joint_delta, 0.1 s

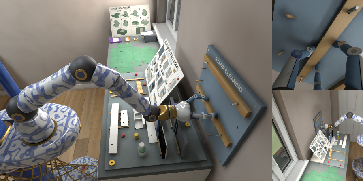R joints -2 55 -11 85 -8 -46 14, 842 -48 220, 100 1 -8, 8 0 100, 63, tips 0 -16 149, 44 27 147, -44 26 146. Torso joints 591. Base. Camera 514 -516 801, 3 74 -67, 100 -8 -4

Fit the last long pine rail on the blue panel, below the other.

R501500501498497502502508t500496499i505500500m495502500 B500500500
